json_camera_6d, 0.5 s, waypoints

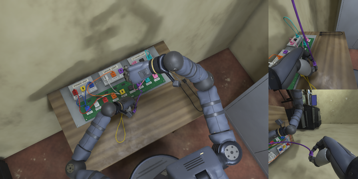R -26 -71 1071, -50 -24 83, -73 63 -26, 5, tips 15 32 124, 16 58 125, 6 45 62, -10 43 56, -22 42 51. L -1 116 1418, 32 52 79, -45 82 -36, 3, tips 15 -34 124, 16 -59 125, 6 -44 71, -10 -40 62, -21 -39 56. Base. Camera 1489, 3 -35 -94
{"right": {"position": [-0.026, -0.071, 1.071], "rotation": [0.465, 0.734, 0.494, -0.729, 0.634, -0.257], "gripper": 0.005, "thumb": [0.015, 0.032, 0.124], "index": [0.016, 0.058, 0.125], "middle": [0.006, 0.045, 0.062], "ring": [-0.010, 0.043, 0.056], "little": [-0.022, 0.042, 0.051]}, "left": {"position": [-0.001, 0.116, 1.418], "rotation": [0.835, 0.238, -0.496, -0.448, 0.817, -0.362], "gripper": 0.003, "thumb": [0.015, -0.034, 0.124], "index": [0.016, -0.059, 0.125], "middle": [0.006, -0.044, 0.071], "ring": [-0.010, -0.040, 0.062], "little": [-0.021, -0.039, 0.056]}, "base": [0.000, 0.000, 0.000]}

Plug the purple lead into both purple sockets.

{"right": {"position": [-0.027, -0.072, 1.074], "rotation": [0.468, 0.743, 0.479, -0.732, 0.629, -0.262], "gripper": 0.000, "thumb": [0.017, 0.048, 0.119], "index": [0.018, 0.043, 0.119], "middle": [0.006, 0.045, 0.062], "ring": [-0.010, 0.043, 0.056], "little": [-0.021, 0.042, 0.051]}, "left": {"position": [-0.002, 0.115, 1.418], "rotation": [0.836, 0.231, -0.499, -0.441, 0.823, -0.357], "gripper": 0.000, "thumb": [0.020, -0.068, 0.107], "index": [0.023, -0.025, 0.106], "middle": [0.006, -0.044, 0.065], "ring": [-0.010, -0.041, 0.057], "little": [-0.021, -0.041, 0.052]}, "base": [0.000, 0.000, 0.000]}
